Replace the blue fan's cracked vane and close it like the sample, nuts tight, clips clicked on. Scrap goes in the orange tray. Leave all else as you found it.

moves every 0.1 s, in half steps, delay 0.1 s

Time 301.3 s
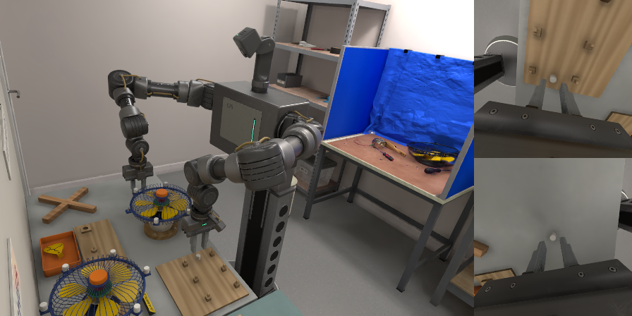C524 R415684530500600500583500556028e387583573 L486682453501600500418501443028e521581415

R498536499 L497536500
R500522500 L500522500
R502510501 L502510501
hold
L500502500
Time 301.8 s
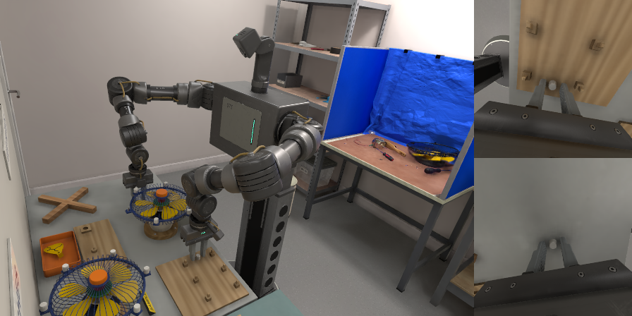C524 R415689530500600500583500556028e387588573 L486687453500600500418500443028e520585415

R500500500500500500472 L500502500500500500472
L500500500
hold
hold
hold
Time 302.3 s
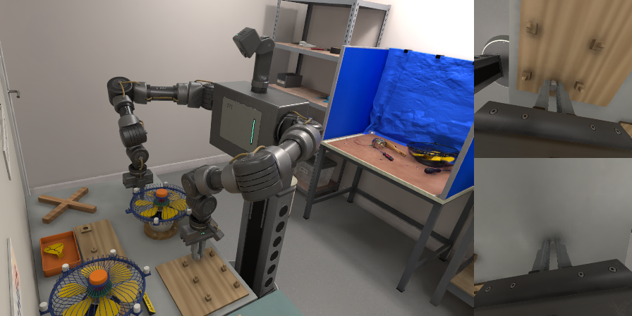C524 R415689530500600500583500556014e387588573 L486687453500600500418500443014e520585415

hold
R500476500500498500500 L500478500500502500500
R500448500500492500500 L500452500500508500500e506458499
R500414500499472502500 L500420500500526500500e509428502
R502394501500452500500 L502398501500548500500e515414504
R502378497500440500500 L499384504500560500500e520404507
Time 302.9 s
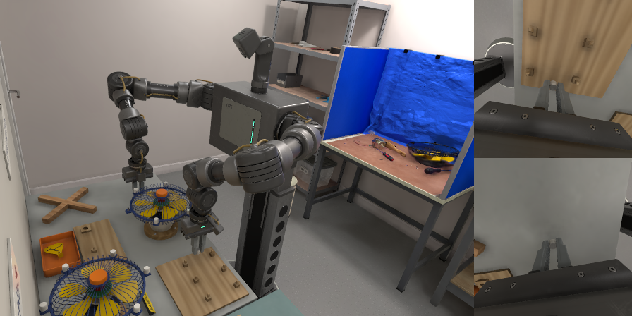C524 R415677529500600499574501567014e387576575 L486676453500600500411500454014e522573415

R501376488500434500500 L499382512500566500500e519404515
R506392459502434501500 L490396540500568500500e495414529
R510414427503434500500 L482418569500568500500e466432544
R515448395503434500500 L474452596501568498500e434454560
R515480378500434500500 L470480611501566498500
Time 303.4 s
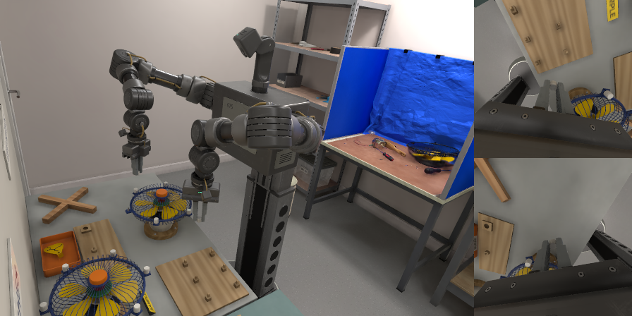C524 R417649516500600501520499598014e393557567 L482649466500600500401500517014e518553424

R517498369498432499500e550492389 L467496621501568498500
R516500371497434500500e557494393 L467500621500566500500
R519500373497436500500e563500395 L470502618502564501500
R519504381499438502500e567508400 L472504612502562501500
R515514395499444502500e564512413 L477512593502554501500
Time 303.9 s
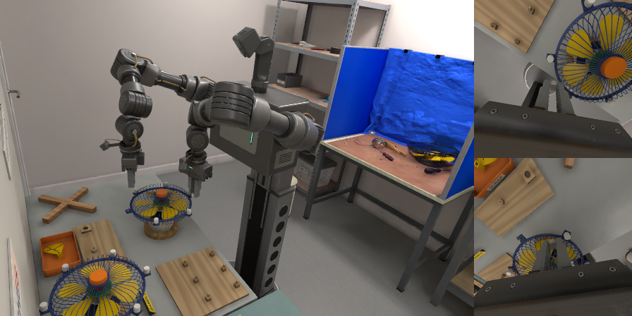C524 R422649487501600501469500595014e409556540 L475649493500600500423500564014e495551445

R510522415497454500500 L481522574500544500500
R505530451497472500500 L488528541500526500500
R502532481 L495528516
R498522499 L499520502502502501500
R500510500500500500500
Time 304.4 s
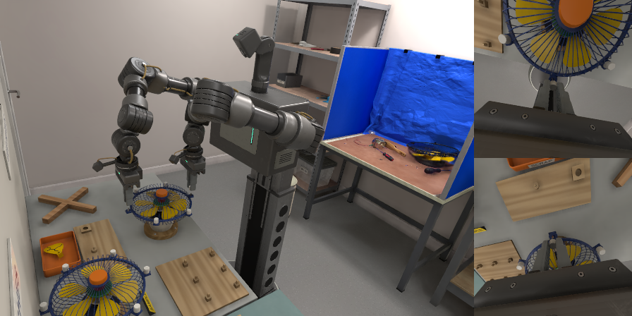C524 R424655473500600500444500583014e416561530 L472655506500600500443500582014e487556454

R500502500 L501502498
hold
hold
hold
R500502500 L500502500
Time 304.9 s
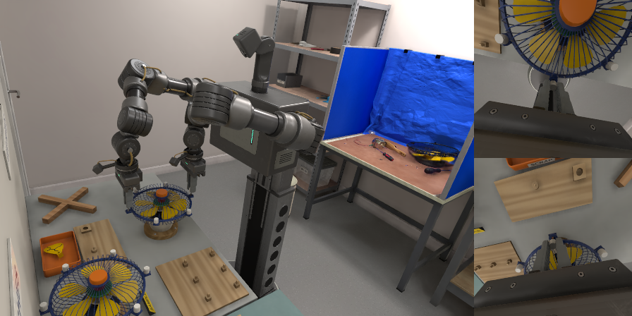C524 R424655473500600500444500583014e416561529 L472655506500600500443500582014e487556454

R498504499 L500504500
R500508500 L502506501
R500510500 L502510501
R500514500 L500514500
R500514500 L500514500
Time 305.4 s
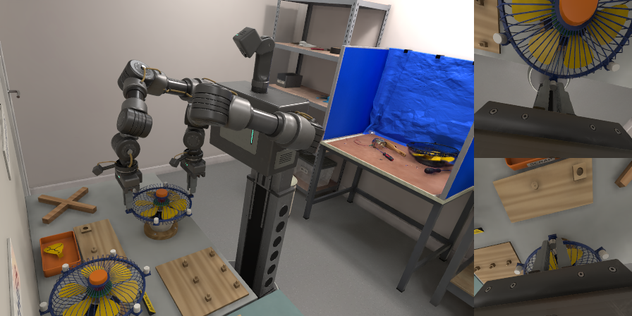C524 R424657472500600500444500583014e416563529 L472657506500600500443500582014e487558454

R500510500 L500510500
R500506500500500500510 L500506500500500500510
R500504500500500500507 L500504500500500500507
hold
L500500500
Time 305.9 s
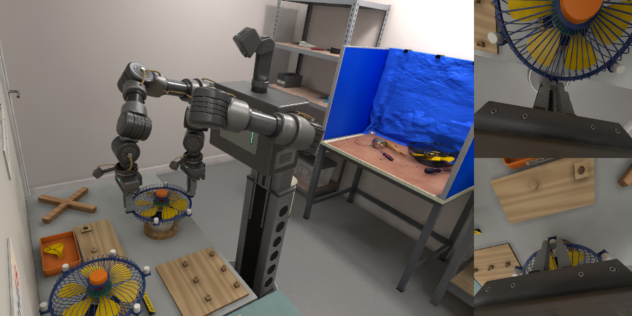C524 R423659472500600500444500583021e416564529 L472659506500600500443500582024e486559454

R500498500 L500498500
R500492500 L500492500
R500488500 L500488500
R502484501 L502484501
R502482501 L502484501
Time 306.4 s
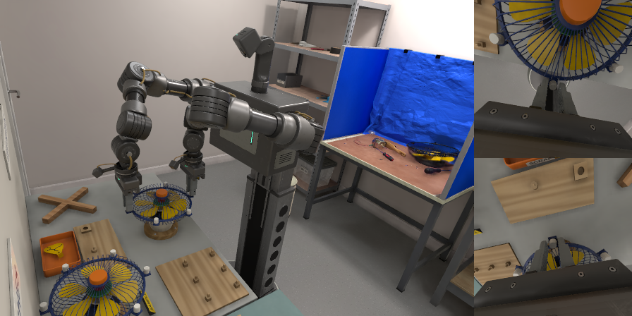C524 R423657472500600500444500583021e416563529 L472657506500600500443500582021e487558454

R502486501 L500488500
L500494500
hold
hold
R500500500500500500479 L500500500500500500479
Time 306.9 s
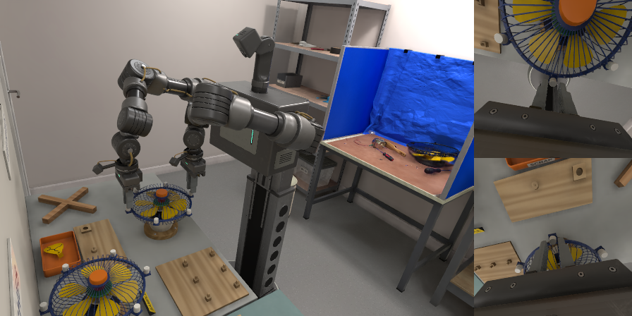C524 R424655473500600500444500583021e416561529 L472655506500600500443500582021e487557454

hold
hold
hold
L500502500
R500502500
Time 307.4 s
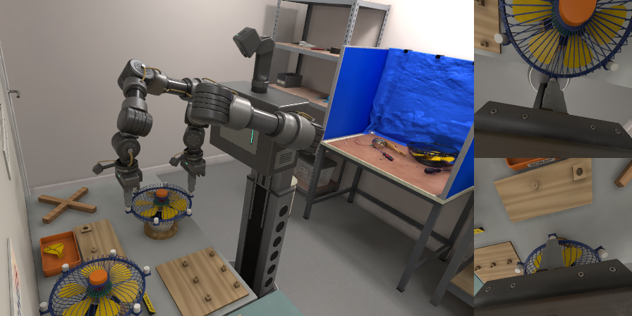C524 R424655473500600500444500583000e416562529 L472655506500600500443500582000e487557454

R500504500 L500504500
R500508500 L500506500
R500510500 L500510500
R500514500 L500510500
R500518500 L500512500
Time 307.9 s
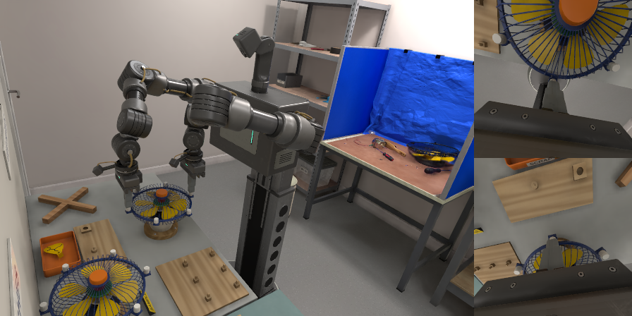C524 R424657473500600500444500583000e416562529 L472657506500600500443500582000e487558454

R500522500 L500516500
R500526500 L500518500
R500530500 L500520500
R500534500 L500524500
hold
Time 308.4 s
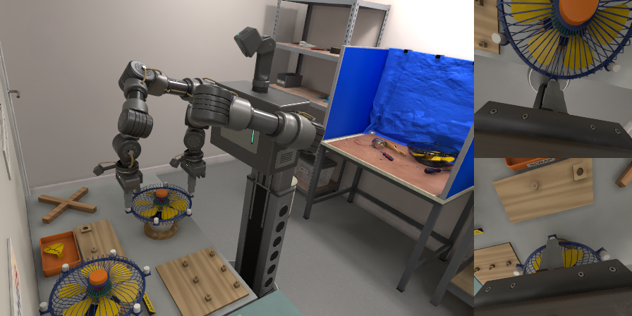C524 R424657473499600499444500583000e415563529 L472657506499600499443500582000e486558454

hold
R500514500 L500508500
R499490502 L500490500
R497454510 L500462500e514462501
R495416524 L502432501
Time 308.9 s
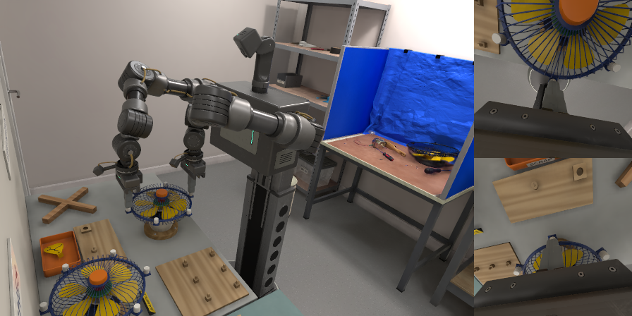C524 R423654473500600500444500583000e415561530 L471655505500600500443500582000e488555454

R493402548 L504414505
R490412565500500500540e477432566 L505416504500500500540
R483432568500500500540e476440570 L500428500500500500540
R482450559501500498540 L497442498500500500540
R486464545501500498540 L497456498500500500540
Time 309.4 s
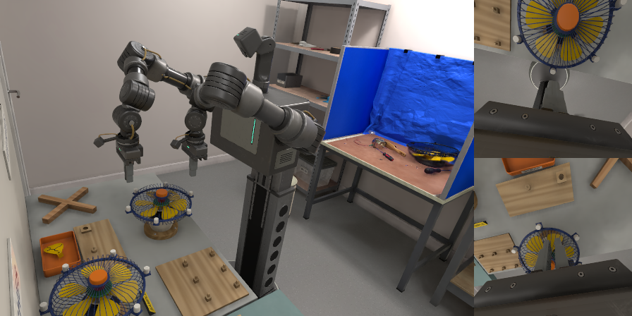C524 R420635486500600499444500583023e410545546 L472636506499600500443500582006e496541454

R493476532500500500540 L500468500500500500540
R497486520502500501535 L502482501498500499540
L500492500500500500538
hold
R500502500
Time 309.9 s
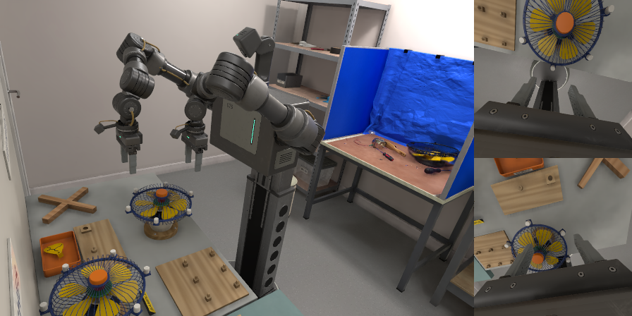C524 R419630492500600500444500583080e408542551 L472630506500600500443500582078e498538454

hold
L502500501
hold
hold
hold
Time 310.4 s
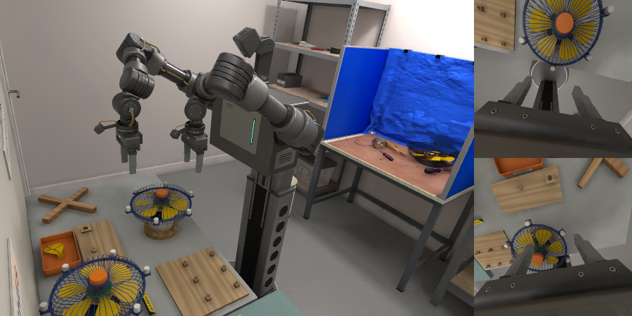C524 R419630492500600500444500583080e408542551 L472630506500600500443500582080e498538454

hold
hold
R500500500
hold
hold
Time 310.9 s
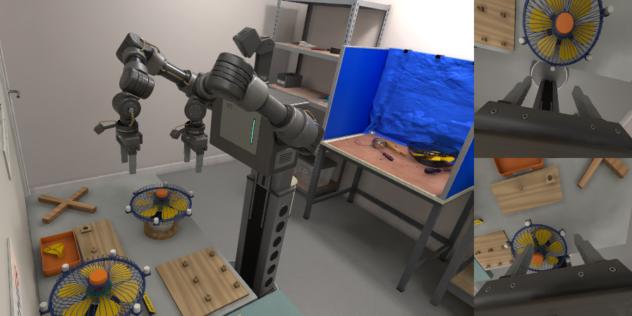C524 R419630492500600500444500583080e408542551 L472630506500600500443500582080e498538454

hold
hold
hold
hold
hold
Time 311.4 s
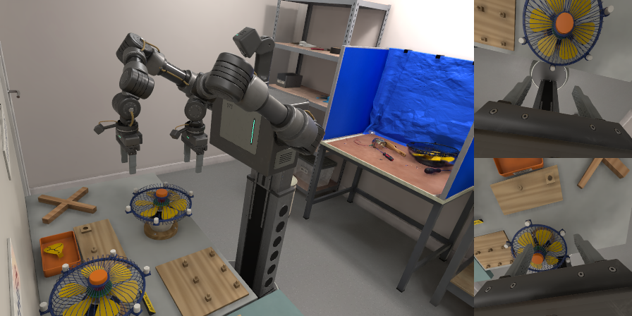C524 R419630492500600500444500583080e408542551 L472630506500600500443500582080e498538454

done
